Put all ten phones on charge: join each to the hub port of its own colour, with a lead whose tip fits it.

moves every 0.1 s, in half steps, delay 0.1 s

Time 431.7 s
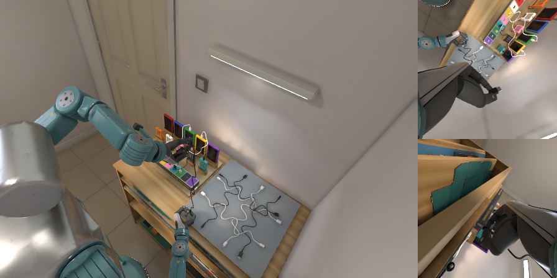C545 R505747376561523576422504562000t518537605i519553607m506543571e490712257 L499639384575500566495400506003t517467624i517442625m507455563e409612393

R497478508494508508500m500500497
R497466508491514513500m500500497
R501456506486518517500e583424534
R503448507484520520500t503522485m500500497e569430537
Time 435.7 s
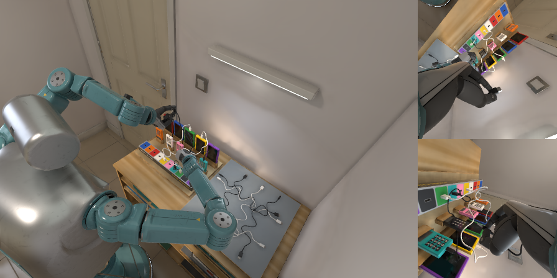C545 R498707430540554574412501547000t518537605i519553608m506544563e526662319 L479639428561500579494400504003t517467624i517442625m507455563e389612420

hold
hold
R496498504 L494504506497500497500
R490496510 L487508513493498496500
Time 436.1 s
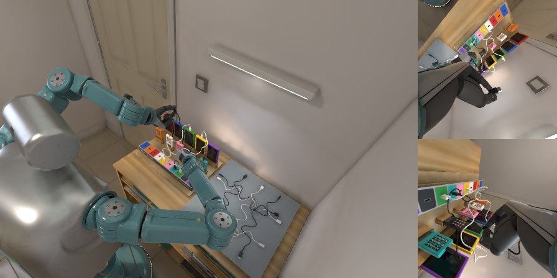C545 R498706430540554574412501547000t518537605i519553608m506544563e526662320 L479639428561500579494400505003t517467624i517442625m507455563e388612421

R482496521500502500500 L476514527489496491500
R474494531500504500500 L466520539485496487500
R467490538500504500500 L455528551479494484500
R460488545500504500500 L447532558473492481500
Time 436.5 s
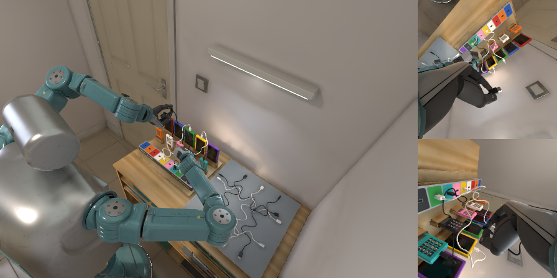C545 R495705434540554574412501548000t518537605i519553608m506544563e526664324 L475642433559502581488401512003t517467624i517442625m507455563e383614427

R456486549500504500500 L443534562470492479500
R456486549500504500500 L440536565470492479500
R456486549500504500500t503521486i505479482m500501499 L440536565470492479500e412542551
R456486549501506499500 L440536565470492479500
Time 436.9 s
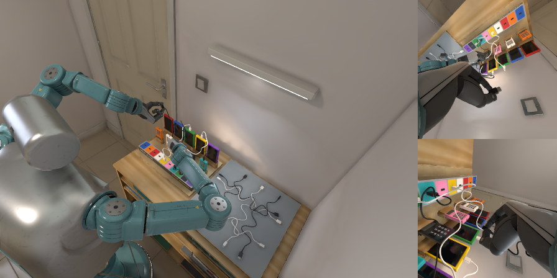C545 R486703444542555572414501550000t518537605i519553608m506544563e523667337 L463649446555511583472409530003t517467624i517442625m507455563e367622440

R455486551 L440536565472492480500
R455486551501504501500 L440536565472490480500
R456486549501504501500 L442536563470490479500
R456486549500504500500 L442536563472492477500
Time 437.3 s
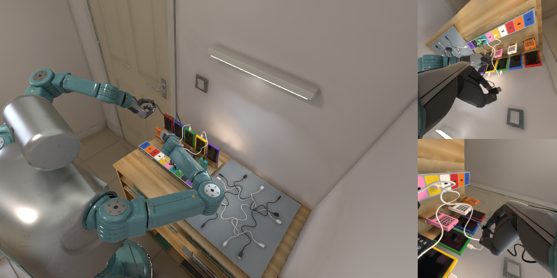C545 R475700456545555571416500554000t518537605i519553608m506545562e516670354 L448658462552521583455425548003t517467624i517442625m507455563e344635449

R456486549500504500500e463494562 L440536565472492477500
R455486548500506500500e460492559 L439536566473492479500
R455486548 L440536565472492480500
R456486549500504500500 L440534565470492479500
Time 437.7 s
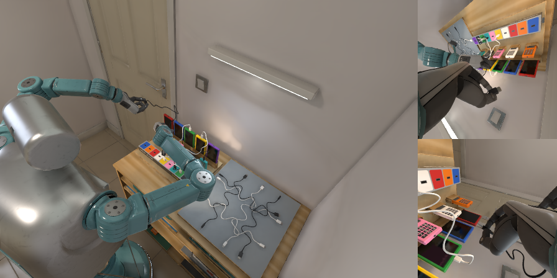C545 R467697465547555569417500556000t518537605i519553608m506545562e510669364 L437665474551529581442442558003t517467624i517442625m507455563e330644449

R457488551500504500500 L440536565472492477500
R455486551501504501500 L439536566472492477500
R456486549503504500500 L439536566470492479500
R457486548501504499500 L440536565472492480500
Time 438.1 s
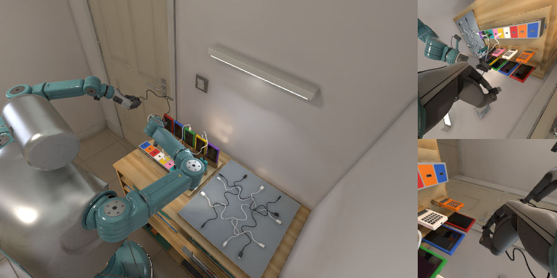C545 R458694476549555568419500559000t518537605i519553608m506545562e500669375 L424673488552537577431466564003t517467624i517442625m507455563e317652446

R459490546501504499500 L443538562475492480500
R460496545503504497500 L447538558476492479500e480534489
R469508539509504494500 L459542546482494482500e487534490
R481520532514502489500 L469546534490496484500e492536491
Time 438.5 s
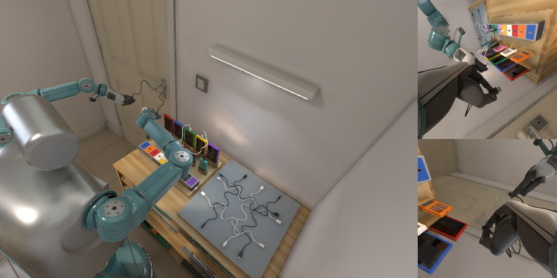C545 R449692486552553566421500562000t518537605i519553608m506545562e488667384 L412682501554544571424490564003t517467624i517442625m507455563e310660443

R494536525520502483500 L482552518499498487500
R503548520524500479500 L490556510504498490500
R507556516526500480500 L497558503509500492500
R510560513524500482500 L500558500509500492500
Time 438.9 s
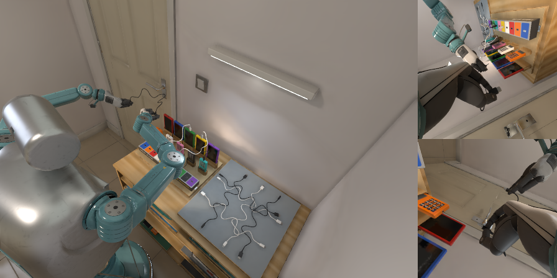C545 R447698493558538572422501563000t518537605i519553608m506545562e481675386 L407692506557541571422500563003t517467624i517442625m507455563e309669441

R507558510520498483500 L501558499509500492500
R504556507514498486500e476540490 L500556500510500493500
R503548503509500492500e479528493 L499548499510500493500t502474490
R500538500504500496500 L499540499509500494500e509546483
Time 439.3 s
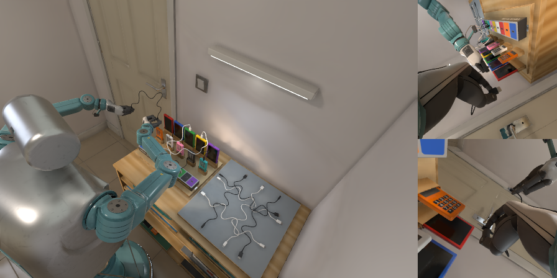C545 R449710495561520576422501563000t518537605i519553608m506545562e476686383 L407704506559533574422500563003t517467624i517442625m507455563e310679438

R500528500 L501528499504500496500e509540486
R501518501 L500518500e507526490
R500508500
L500502500
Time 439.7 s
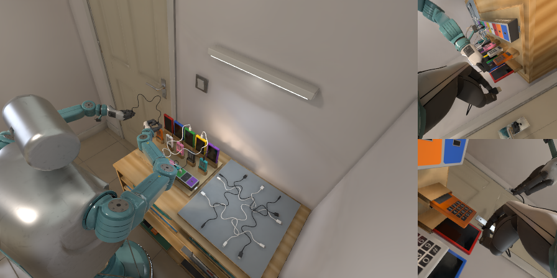C545 R449717495562518577422502563000t518537605i519553608m506545562e473689383 L407710506560528575422500563003t516466624i517442625m507455563e311687435

hold
hold
hold
hold
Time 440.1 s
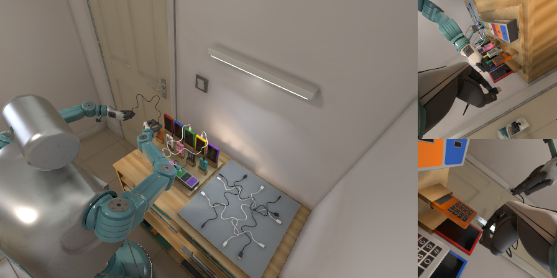C545 R449717495562518577422502563000t518537605i519553608m506545562e473689383 L407711506560528575422500563003t516466624i517442625m507455563e312687435

hold
hold
hold
hold
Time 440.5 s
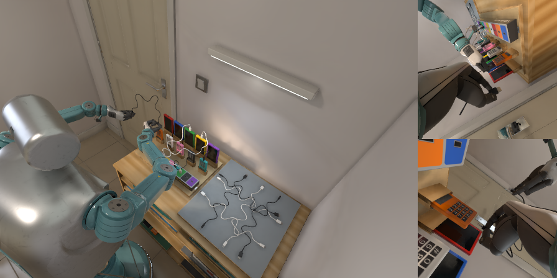C545 R449717495562518577422502563000t518537605i519553608m506545562e473689383 L407711506560528575422500563003t516466624i517442625m507455563e312687435

hold
hold
Rt504521487i506478481
hold
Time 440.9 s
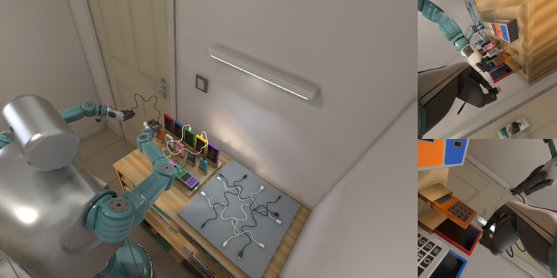C545 R449717495562518577422502563000t518537605i519553608m506545562e473689383 L407711506560528575422500563003t516466624i517442625m507455563e312687435

hold
R501510501501500501500
R503520503
R501520501500500503500
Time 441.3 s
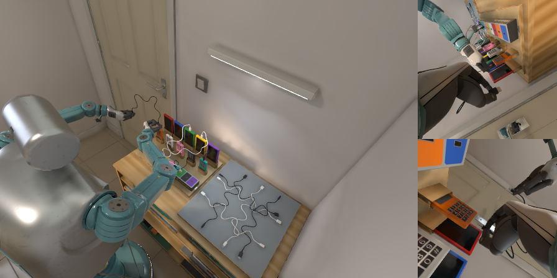C545 R449718495562518577422501563000t518537606i519553607m506545562e473690382 L407711506560528575422500563003t516466624i517442625m507455563e312687435

R500514500
R501510499 L500500500501500499500
R501510499
L500500500
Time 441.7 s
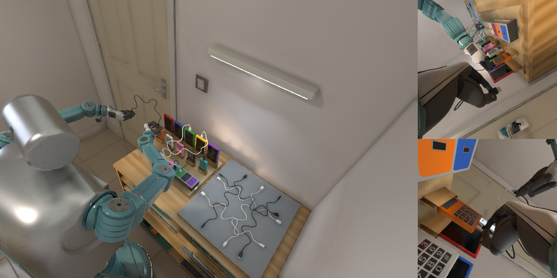C545 R449721495562519577422500563000t518537606i519553607m506545562e471692382 L407711506560528575422500563003t516466624i517442625m507455563e312687435

hold
hold
hold
hold
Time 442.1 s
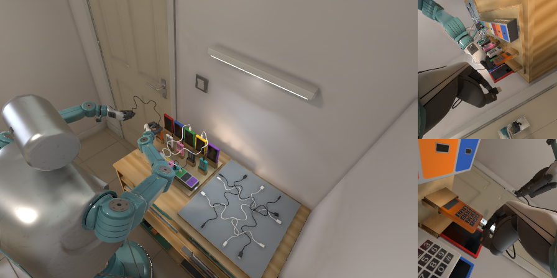C545 R449721495562518577422500563000t518537605i519553607m506545562e471692382 L407711506560527575422500563003t516466624i517442625m507455563e312687435

hold
hold
hold
hold
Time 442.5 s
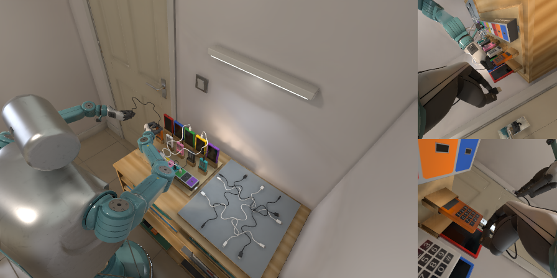C545 R449721495562518577422500563000t518537605i519553607m506545562e471692382 L407711506560527575422500563003t516466624i517442625m507455563e312687435

hold
hold
hold
R500508500
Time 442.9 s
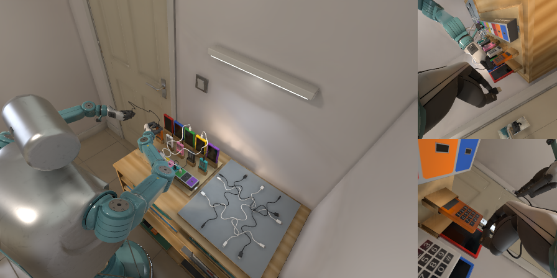C545 R449721495562518577422500563000t518537605i519553607m506545562e471692382 L407711506560527575422500563003t516466624i517442625m507455563e312687435

R500514500
R500520500501500501500
R500518500503500503500
R501520499501500504500
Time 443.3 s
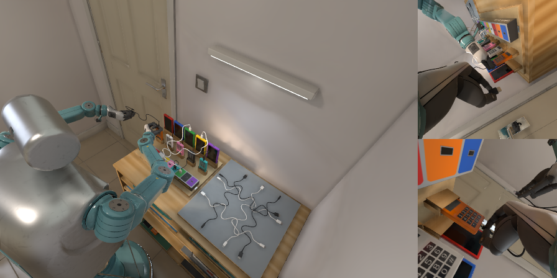C545 R449723495561518577422499563000t518537605i519553607m506545562e470693381 L407710506560527575422500563003t516466624i517442625m507455563e312687435

R501524499501500504500e496504499
R501524499501500504500e497502500
R501518499503500503500e497502500
hold
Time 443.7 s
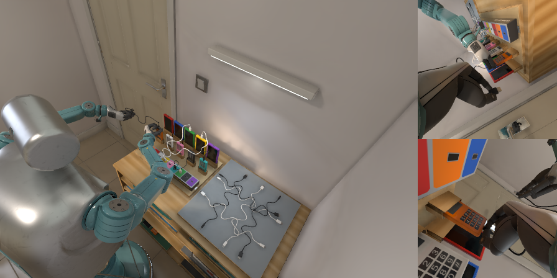C545 R449724495561518577422496562000t517537605i519553607m506545562e469693382 L407711506560527575422500563003t516466624i517442625m507455563e312687435

hold
R503518500499500501500t504522485i505479484
hold
hold
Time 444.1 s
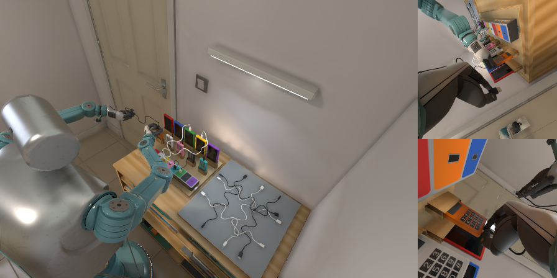C545 R449724495561518577422495562000t516537605i519553608m506545562e469693382 L407710506560527575422500563003t516466624i517442625m507455563e312687435

R501516499
hold
hold
R500508500t505517489i504483487
R500504500t501506497i501493497
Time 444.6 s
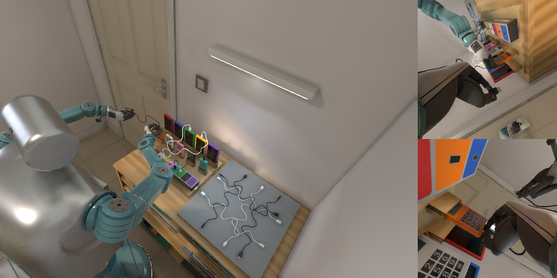C545 R449725495561518577422494562000t515537605i519553608m506545562e469693382 L407710506560527575422500563003t516466624i517442625m507455563e312687435

R501502501t500499500i500500501
R501502501t500499500i500501500
R503492503494500500500t500499499i500502499
R503482503490500501500t500498500i500502499
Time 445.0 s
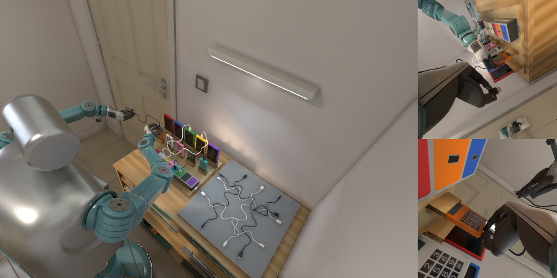C545 R449725495561519577422495562000t515536606i519555609m506545562e470693382 L407711506560527575422500563003t516466624i517442625m507455563e311687435

R503474503489500500500t500494500i499507499m500499502
R501474501489500500500t501493501i499509499m500498506
R500484500492500500500t502496501i499506500m500498507
Rt502501500i500502500m500499507
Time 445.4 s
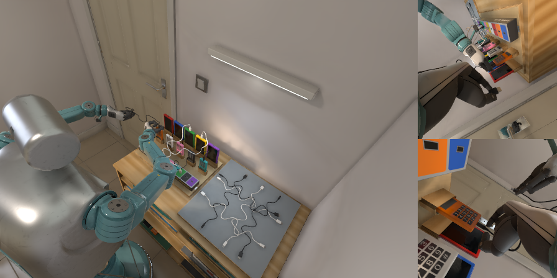C545 R450720496561525576422500563009t516529606i518563607m506544566e473688383 L407710506560527575422500563003t516466624i517442625m507455563e311687435

Ri500499500m500500506
Rt501502500i500499500
hold
Rm500500501
hold
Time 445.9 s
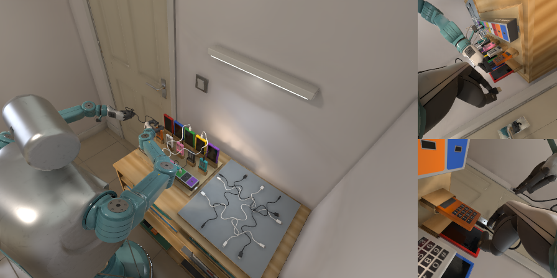C545 R450720496561526575422500563007t518531606i518563608m506543573e474687384 L407711506560527575422500563003t516466624i517442625m507455563e312687435

hold
R497496497t500497500i500503500
R493492493
R490482487499500501500 L499496499499500501500
R487474482496500504500 L499490499497500503500
R485462479491500508500 L497476497494500506500
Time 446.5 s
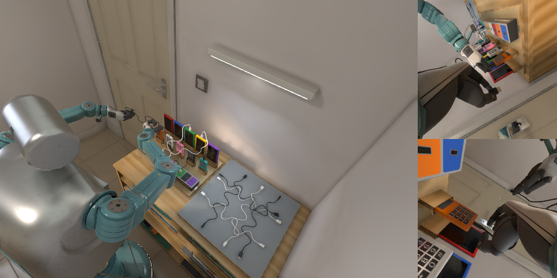C545 R448718494560526575422500563011t518529606i518566608m506543574e475687383 L407710506560528575422500563003t516466624i517442625m507455563e311687435

R480452477486500511500 L497464494491500508500
R485444479482502515500 L497450492487500510500t503474489i504523490
R490444479479500518500 L499442490483500514500
R502450470480500517500 L510446482480502517500
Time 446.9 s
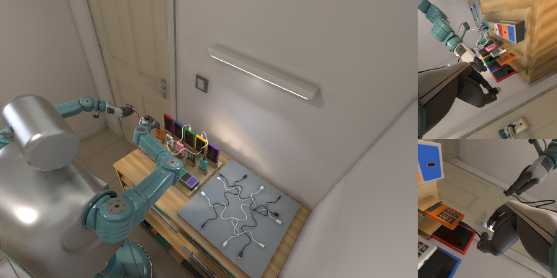C545 R445708489558538572422500563011t518529606i518566608m506543574e480680384 L406703505559535573422500563003t516466624i516442625m507455563e309679437

R511460460483500514500e542456492 L523458472479502518500
R524472448486500511500e552470479 L540474463474500520500
R534482435490500507500e561486465 L554488455473498521500
R543492427e568498452 L568502447472500522500e552466530
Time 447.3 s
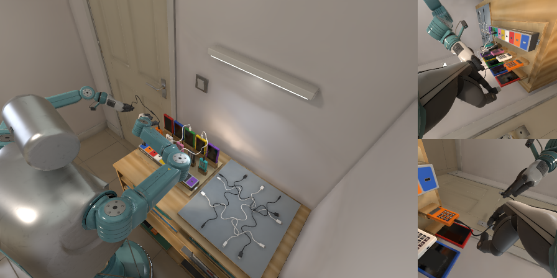C545 R446700481553553566422499563011t518529606i518566608m506543574e490671382 L411695499553554566422500563003t516466624i516441625m507455563e311668442

R550498420 L577510444472500522500e566470530
R551502415 L579512444472500522500e575476527
R551502415 L578514442472500522500e582480523
R547506422 L570520442474500520500
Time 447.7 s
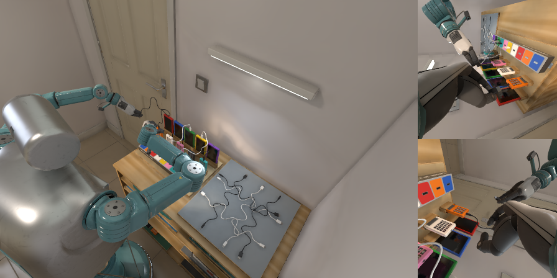C545 R456699464552555566422500562011t518529606i518566608m506543574e504671370 L426697487542574553422499563003t516466624i516441625m507455563e325662448

R543510429503502497500 L560526444480500514500t502475490i505524489
R530522442506502494500 L540540446
R520532455507500493500 L519554451501500499500
R509542472511500492500 L495570455513500490500
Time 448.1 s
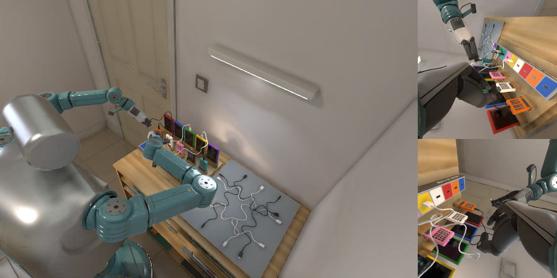C545 R465701449553552567422500563011t518529606i518566608m506543574e514674357 L438703475533584542422500563003t516466624i516441625m507455563e337662450

R500548483514500489500 L482578459521498482500e449534488
R494554489516500487500 L476580465524498479500e446542483
R493556490517500486500 L480576474524498476500
R492554491517500486500 L489570486524498473500
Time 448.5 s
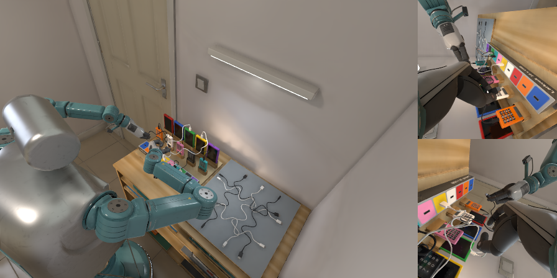C545 R466711444557541571422500563011t518529606i518566608m506543574e513683350 L436719466541574553421500562003t516466624i516441625m507455563e329669448

R492554491516500487500 L497562494521498473500
R493546493513500490500e483536489 L504550504518496476500
R494538494511500492500e486526491 L507538510516496482500
R497526494507500493500 L504526510510496487500
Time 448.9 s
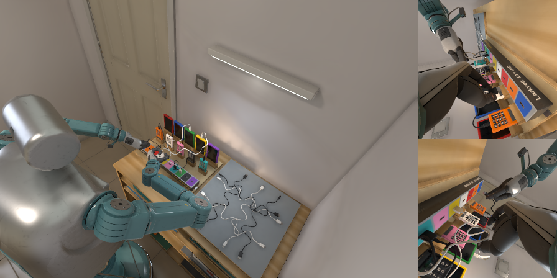C545 R464721443560528575422500563011t518529606i518566608m506543574e509693347 L435731465552557564421505561003t516466624i516441625m507455563e323686441

R497516497504500496500 L504516507509498492500
R500508500 L501508504
hold
L500500500
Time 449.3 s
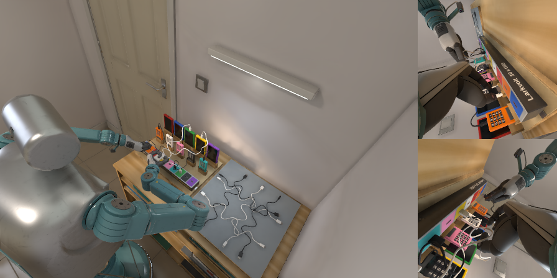C545 R464725442561523576422500563011t518529606i518566608m506543574e508696346 L436735467555549568420507560003t516466624i516441625m507455563e323693437

hold
hold
hold
hold
Lt501475490
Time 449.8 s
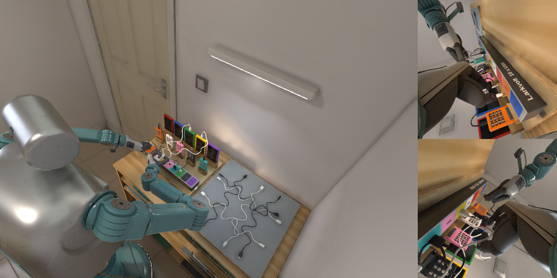C545 R464725442561523576422500563011t518529606i518566608m506543574e508696346 L436735467555549568420507560003t516466624i516441625m507455563e323693437

hold
hold
hold
hold
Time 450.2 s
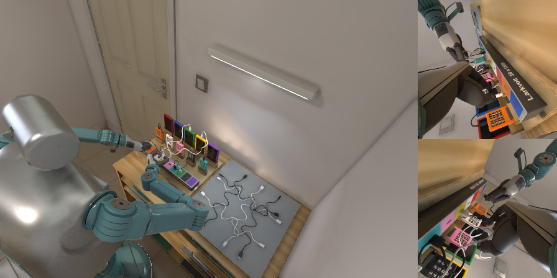C545 R464725442561523576422500563011t518529606i518566608m506543574e508696346 L436735467555549568420507560003t515466624i516441625m507455563e323693437

hold
hold
L500510500
L500520500
L500520500
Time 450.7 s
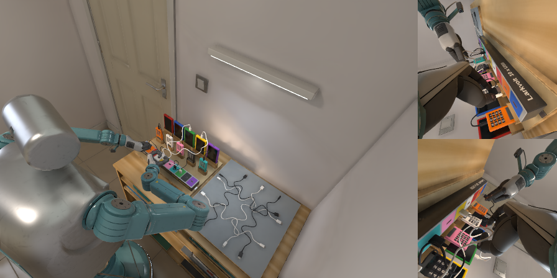C545 R464725442561523576422500563011t518529606i518566608m506543574e508696346 L436736467555549568420507560003t515466624i516441625m507455563e323693437

L499514501499500499500
L499510501496500496500
L497508503493500493500
hold
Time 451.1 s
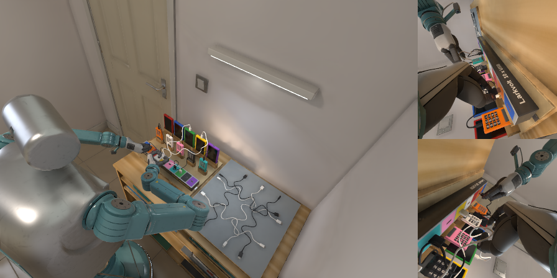C545 R464725442561523576422500563011t518529606i518566608m506543574e508696346 L436739467556549567420509560003t514466624i516441625m507455563e324694436

L497504503499498499500
hold
hold
hold
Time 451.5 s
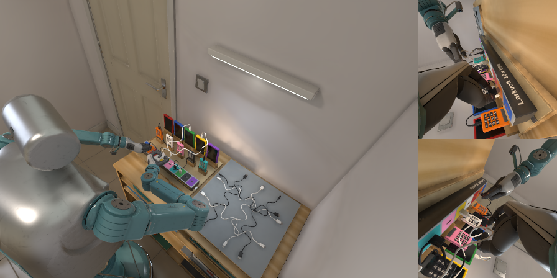C545 R464725442561523576422500563011t518529606i518566608m506543574e508696346 L436739467557549566420512559003t514465624i516441625m507455563e324694436

L499504499499500499500t505476490i505525489
L499506499497500497500
L499508499497500497500
L499510499
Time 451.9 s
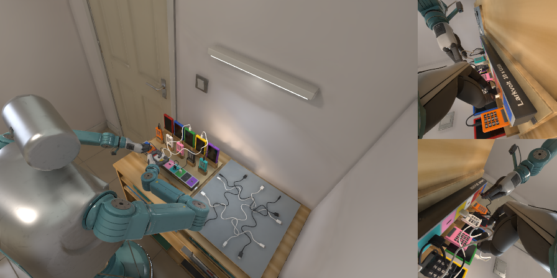C545 R464725442561523576422500563011t518529606i518566608m506543574e508696346 L436739467557548566421514559003t513465624i516441625m507455563e324695436

hold
hold
hold
L499508501496500499500
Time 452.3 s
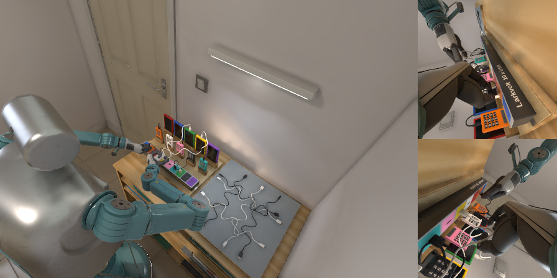C545 R464725442561523576422500563011t518529606i518566608m506543574e508696346 L436740466558548566421515559002t512465624i516441625m507455563e324695435

L497510503494500497500t508475489i505526488
L497512503
L497514503499500499500
hold
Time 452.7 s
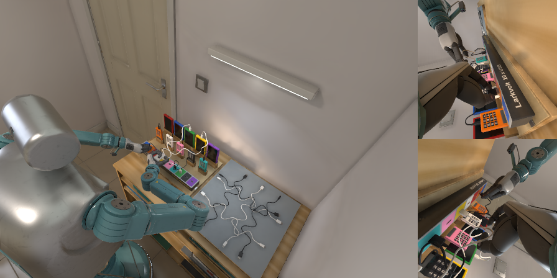C545 R464725442561523576422500563011t518529606i518566608m506543574e508696346 L436740467559548565421518559002t512465623i516441626m507455563e324695436

hold
hold
L497512500496498501500t509471487i506530485
L497514500496498499500t510470486i507531484
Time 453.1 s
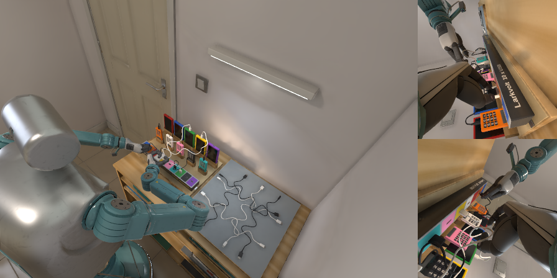C545 R464725442561523576422500563011t518529606i518566608m506543574e508696346 L436740467560547564422519559002t512465623i516441626m507455563e324695436

L496514499496500499500
hold
L497516500
Lt511469486
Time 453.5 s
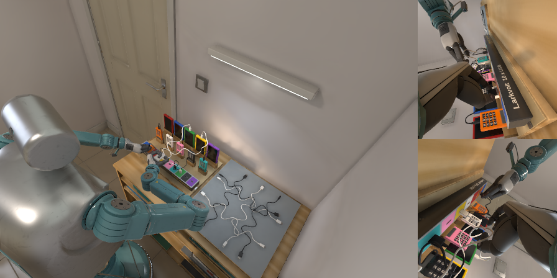C545 R464725442561523576422500563011t518529606i518566608m506543574e508696346 L436740467561547564422521559002t512465623i516441625m507455563e324695436

hold
hold
L500514500t511468485i507532483
hold
L499516499
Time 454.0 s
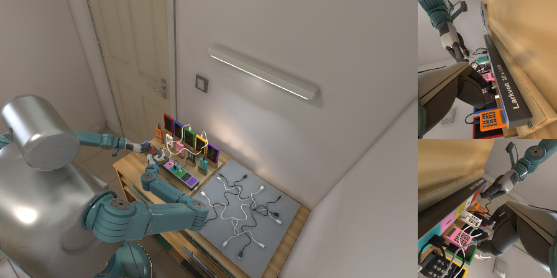C545 R464725442561523576422500563011t518529606i518566608m506543574e508696346 L436740467561547564422521559002t512465623i516441625m507455563e324695436

L497516497
hold
L499516499t512468484
hold
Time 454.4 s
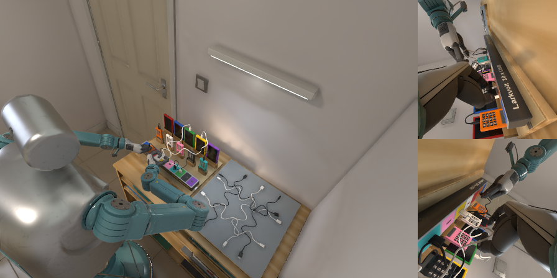C545 R464725442561523576422500563011t518529606i518566608m506543574e508696346 L436740467561547564422521559002t512465623i516441625m507455563e324695435

hold
hold
hold
L500516500496500501500t513468484
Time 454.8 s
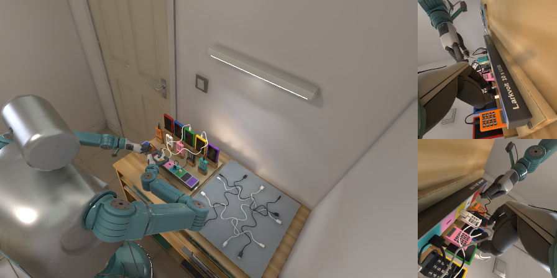C545 R464725442561523576422500563011t518529606i518566608m506543574e508696346 L436740467561547564422521559002t512465623i516441625m507455563e324695435

L500518503t514464481i509537479
L499518499t514463480i509538478
Lt514462479
L497520497
